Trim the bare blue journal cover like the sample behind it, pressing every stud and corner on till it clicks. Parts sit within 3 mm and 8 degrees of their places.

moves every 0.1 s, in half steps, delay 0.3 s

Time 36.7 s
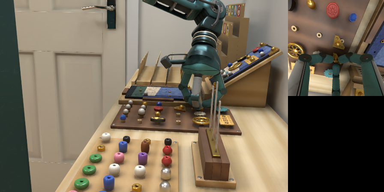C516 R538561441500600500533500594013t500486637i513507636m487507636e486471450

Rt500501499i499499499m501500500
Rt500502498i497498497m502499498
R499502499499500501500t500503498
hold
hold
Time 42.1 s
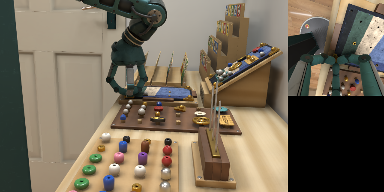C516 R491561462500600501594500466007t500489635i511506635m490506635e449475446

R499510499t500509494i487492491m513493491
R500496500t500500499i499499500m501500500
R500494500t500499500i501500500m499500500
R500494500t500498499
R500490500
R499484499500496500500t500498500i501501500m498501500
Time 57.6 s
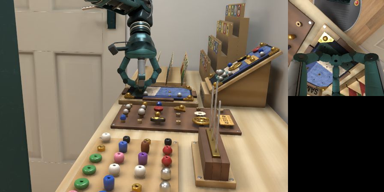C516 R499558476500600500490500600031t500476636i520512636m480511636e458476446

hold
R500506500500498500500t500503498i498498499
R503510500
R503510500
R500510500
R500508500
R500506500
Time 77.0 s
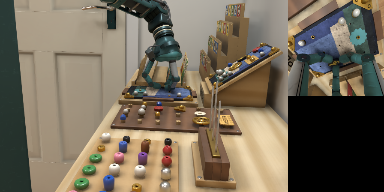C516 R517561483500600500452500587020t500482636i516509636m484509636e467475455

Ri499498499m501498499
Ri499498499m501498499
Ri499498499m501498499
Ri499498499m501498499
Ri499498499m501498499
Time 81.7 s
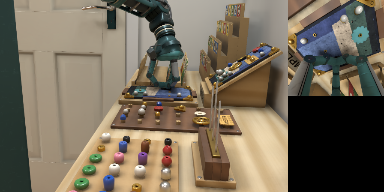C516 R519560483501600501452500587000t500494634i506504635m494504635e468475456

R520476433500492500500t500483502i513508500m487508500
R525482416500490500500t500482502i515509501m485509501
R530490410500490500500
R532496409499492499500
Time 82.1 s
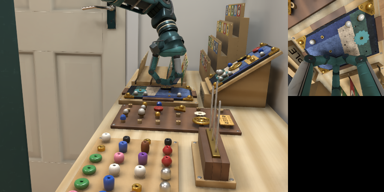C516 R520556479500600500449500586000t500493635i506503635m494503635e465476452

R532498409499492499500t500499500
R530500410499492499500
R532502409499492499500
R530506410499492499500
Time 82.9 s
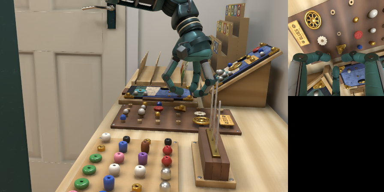C516 R532554440500600500439499579032t500476637i521512636m479512636e459476447

R505506483
R503504491
hold
hold
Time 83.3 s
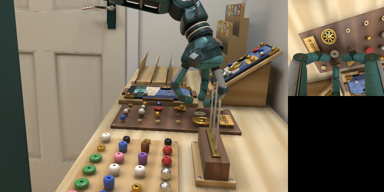C516 R536556430500600500435500576032t500476637i521512636m479512636e463476447

hold
hold
hold
R499514501
R499526501
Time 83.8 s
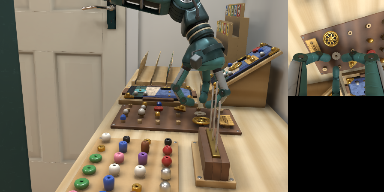C516 R537556429500600500435500576032t500476637i521512636m479512636e463476447

R500528500
R503522500
R500516500
R499510501
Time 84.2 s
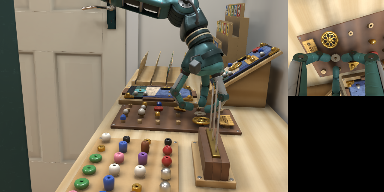C516 R536560429500600500435500576032t500476637i521512636m479512636e464476447

R500504500
hold
hold
Rt500504500i498499500m502499500
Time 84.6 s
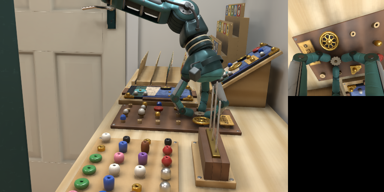C516 R536563429500600500435500576032t500476637i521512636m479512636e466475447

Rt500506500i496498500m504498500
Rm504498500
Rt500504500i496498500m504498500
Rt500499500i499500500m501500500
Rt500500498i497498498m503499498
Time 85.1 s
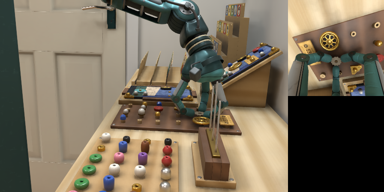C516 R537563429500600500435500576026t500480637i519511636m481511636e466475447

Rt500502497i495497496m505497496
Rt500504497i494496496m506496496
Rt500502500i498499499m502499499
Rt500501500
hold
Rm502498499
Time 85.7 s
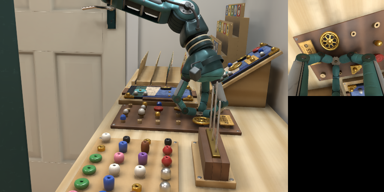C516 R537562429501600500435501576021t500481635i516509635m484509635e466475447

hold
hold
R497498500
R497492500
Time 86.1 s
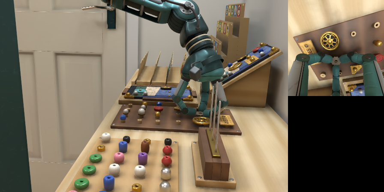C516 R537562429501600500435501576021t500481635i516509635m484509635e466475447

R500486500i498498499m502498499
R499482504t500502499i497498498m503498498
R486478517501500501500t500504499i495496498m504497498
R473476535t500505498i495496497m505496497
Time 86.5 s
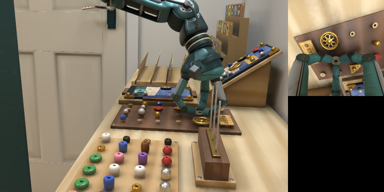C516 R536561429500600500435501576021t500481636i516509635m484509635e465476447

R455480556i495496496m505496497
R442484572i494496496m505496497
R437490578i494495496m505496497
R435494579i495495496m505496497
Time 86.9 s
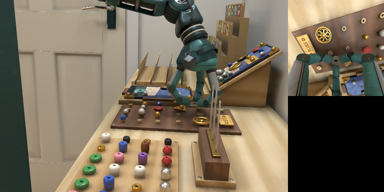C516 R532557434500600500435500576021t500481636i516509636m484509635e460476447

R435498579i495495496m505496497
R437500581i495495496m505496497
R437502581501498501500i495495496m505496497
R438506579i495495496m505496497
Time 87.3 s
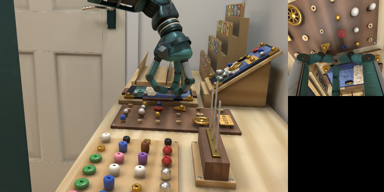C516 R519554451500600500435501576021t500481636i516509636m484509635e449475444

R445508569i495495496m505496497
R456510558i495495496m504496497
R468510542i495495496m504496497
R478510529i495495496m504495498
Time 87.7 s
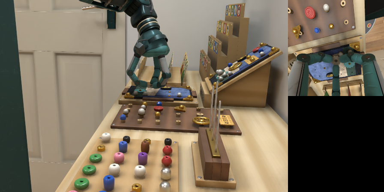C516 R506555467501600499435501576021t500481636i516509636m484509635e449474438

R488510516i495495496m504495498
R495506509i495495496m504495497
Ri495495496m505495497
Rt500505497i493496496m507496496
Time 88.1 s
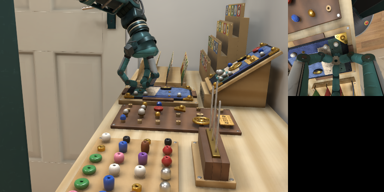C516 R499557475500600500435500576021t500482636i516509636m484509636e453475438

Rt500503499m504498498
Rt500498503i503502504m497502503
hold
hold
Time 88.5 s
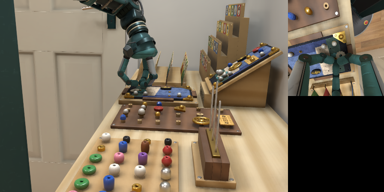C516 R499558476500600500435500576008t500486634i510506632m490506633e453475438

Ri502501501m498501501
Rt500493500i506504501m494504501
Rt500492500i508504501m492504501
Ri506504500
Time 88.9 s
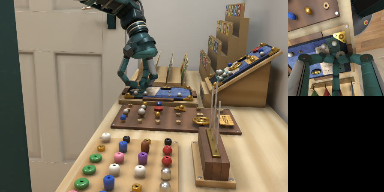C516 R499557476500600500435500576015t500484637i513508636m487508636e453475438

Rt500497500m497502500
hold
hold
hold
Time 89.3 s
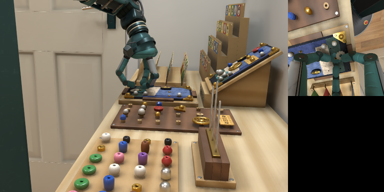C516 R499558476500600500435500576031t500476637i520512637m480512637e453475438

R491498497501492493500t500501500i499500500m501500500
R482498496503486486500
R480498495
R484498496
hold
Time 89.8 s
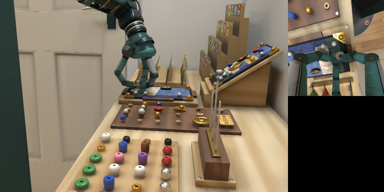C516 R498557475503600501432502573032t500476637i521512636m479512637e453475437

hold
hold
hold
hold
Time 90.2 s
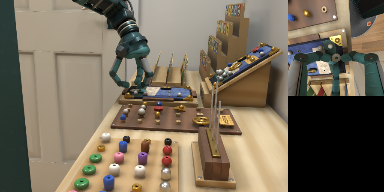C516 R495557475506600501430503571031t500477637i520512636m480512637e452474432

R499506499501500499500
R500512500
R500512500
R501510501
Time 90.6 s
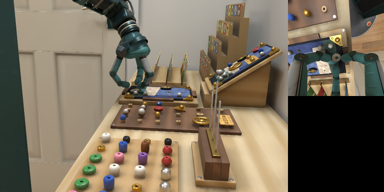C516 R495557475506600501430503572031t500477637i520512636m480512637e452474432

R500508500
R500506500
hold
R500502500
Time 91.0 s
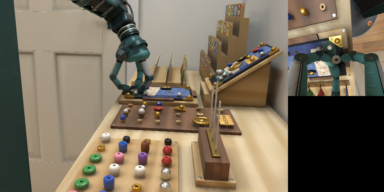C516 R495560475507600502430503572031t500477637i520512636m480512637e453474433

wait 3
Rt500502499i497498499m503498498
R500502500t500504498i495497498m506497497
R500504500t500505497i493496496m507496496
R500504500t500499501i501501501m498501501
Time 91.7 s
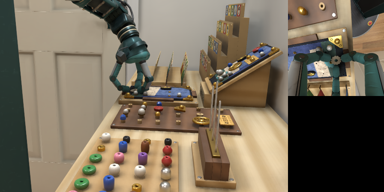C516 R495560475507600502430503572030t500477637i520512636m480512637e453474433

hold
R500502500i505503503
Ri504502503
Ri504502503
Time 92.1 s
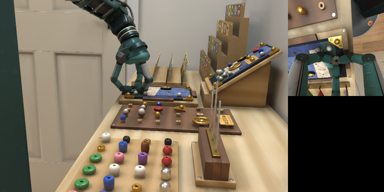C516 R495561475507600502430503572022t500480635i516509634m484510635e453474434

Rt500498502i504502504m500500501
Ri505503504
Rt500502501i501501503m502499501
Rt500505500i495497502m506496500
Ri493496501m504498500
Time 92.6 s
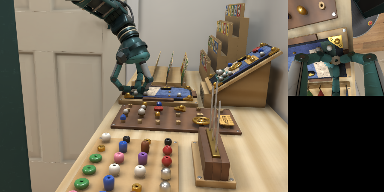C516 R495561475507600502430503572026t500478636i517510635m481511636e453474434

Rt500499500i497498501m502499500
R500504500i497498501m499501500
R500502500t500501500i501500501m502499499
Rt500504498i498499499m505497497
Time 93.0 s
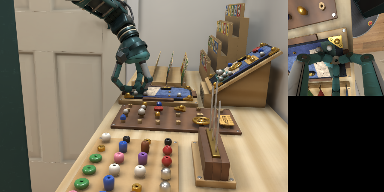C516 R495560475507600502430503572018t500481637i513508635m485509637e453474434

R500504500
Ri498499499
Rt500503499
hold
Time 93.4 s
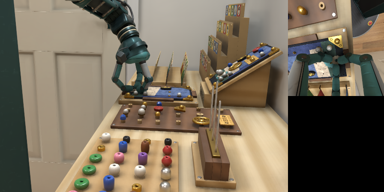C516 R495561475507600502430503572016t500482636i511507634m486508636e453474434

hold
R500496500t500501499m502499499
R499492499t500499500m501500500
R497492497503498494500t500495501i506503501m495503501
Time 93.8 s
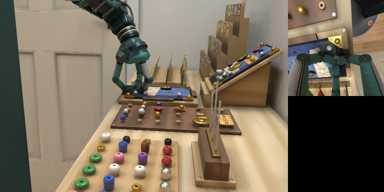C516 R495561475507600502430503572014t500482636i510506633m486508636e453474434

R496494496507498490500t500493501i510506502m492505501
R496496496505498491500t500495501m493504501
hold
Ri503502501
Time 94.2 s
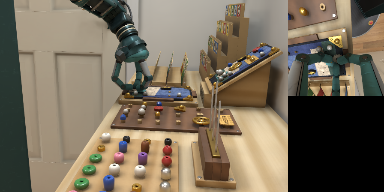C516 R495559475509600503430504571019t500480636i513507634m485509635e452474432

hold
hold
hold
hold
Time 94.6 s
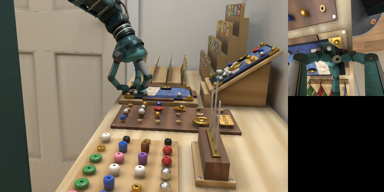C516 R494559474512599505429505571031t500476636i520512636m480512636e452473429

R497500500496502510500
R496502502492502517500
R497504503493502513500
R499508501
R499508499499500501500
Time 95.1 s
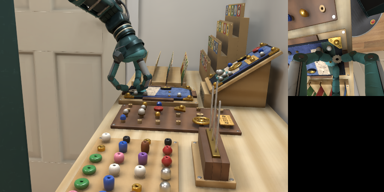C516 R494559474509600504430504571032t500476636i521512636m479512636e452474430

R499506499
hold
hold
hold
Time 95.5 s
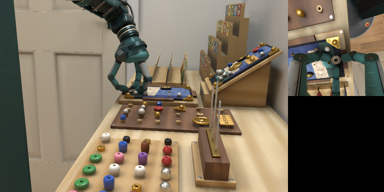C516 R494560475503600501430502572032t500476636i521512636m479512636e453474434

hold
hold
Rt500506500i496498500m504498500
hold
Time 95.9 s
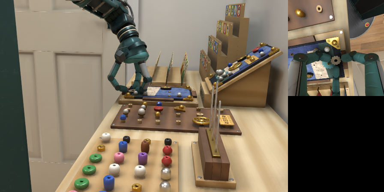C516 R493561475503600500430502571031t500476636i521512636m479512636e453474434

Rm504498500
Rt500503500i496498500m504498500
Rt500498500m504498500
R500502500t500499500i500500501m501500500
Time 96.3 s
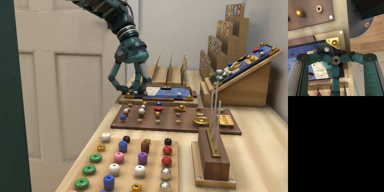C516 R493561475503600501430502571023t500481636i518510636m482510636e453474434

Rt500501499i497498498m502499498
Rt500503498i496498497m503498497
hold
hold
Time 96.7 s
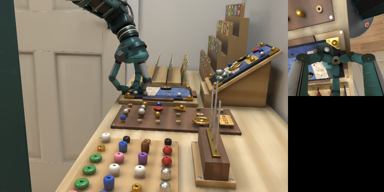C516 R493561474503600501430502571021t500480636i516509636m485509636e453474434

R500498500
R501494501
R503490500
R504490501500502500500
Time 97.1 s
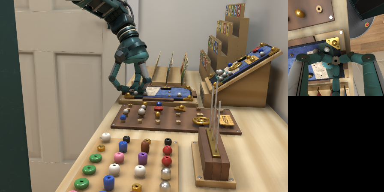C516 R493561474503600501430502571021t500481636i516509636m484509636e453474434

R511494503500506503500
R517496505500508503500
R521498507500508503500
R521500507500508503500
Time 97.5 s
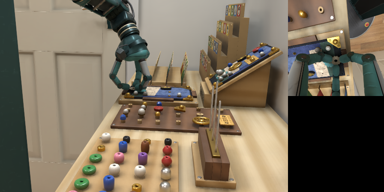C516 R494559475503600501431502572021t500481636i516509636m484509636e452474433

R516500504
R507500501499502501500
R501500501
hold
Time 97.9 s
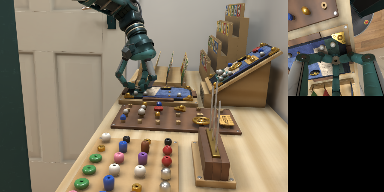C516 R498559476500600501435500576021t500481636i516509636m484509636e453475438

hold
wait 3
R500502497
R500504497
R500506500
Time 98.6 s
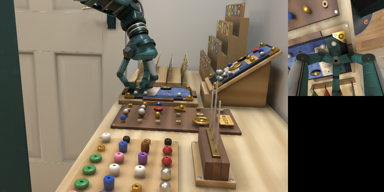C516 R499559476500600500435500576021t500481636i516509636m484509636e454475439

R501506501
R500506500
hold
hold
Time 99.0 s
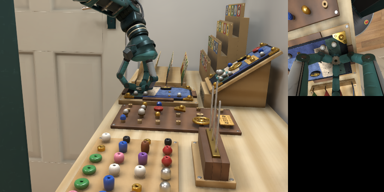C516 R499560476500600500435500576021t500481636i516509636m484509636e454475439

R500500500
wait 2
Rt500501499i498499499m502499499
Rt500499500i499500500m501500500
Ri501501500m499501500
Rt500498500i502501500m498501500
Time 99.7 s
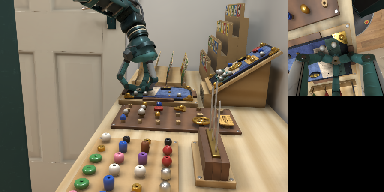C516 R499560476500600500435500576021t500481636i516509636m484509636e454475439

Rt500497500i503502500m497502500
Rm497502500
hold
hold
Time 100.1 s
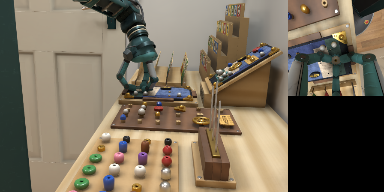C516 R499560476500600500435500576024t500479636i517510636m483510636e454475439

R500496500t500500501
R500486500
R507480490500506500500t500495500i505503500m495503500
R523478473500518500500t500493500i507504501m494504501
R541480451500528500500
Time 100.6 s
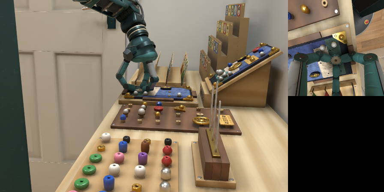C516 R499560476500600500435500576029t500477636i519511636m481511636e454475439

R559482429500532500500i503502500
R569486419500532500500m499501500
R573490415499530499500
R573494412499528499500
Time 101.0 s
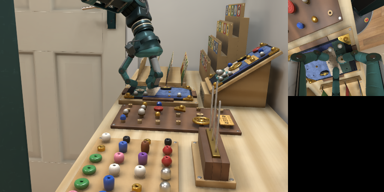C516 R504555470500600500445500583041t500471637i525514637m475514637e452475439

R574496413499528499500
R574498413499526499500
R574500413497526500500
R574502413497526500500
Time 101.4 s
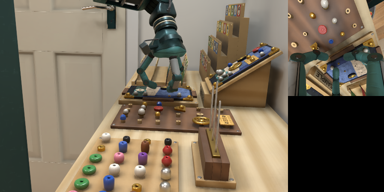C516 R518553452499600501465499594043t500470637i526515636m474515637e454475445

R574504413499528499500
R567506421499530499500
R558508434497528500500
R543508450497522500500
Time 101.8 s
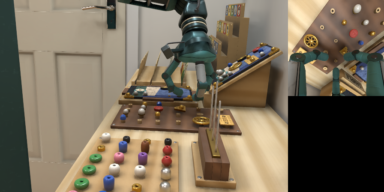C516 R534553433499600501484499599043t500470637i526515636m474515637e469475448

R530506465499516499500
R518506478499508499500
R511504488
R504504496
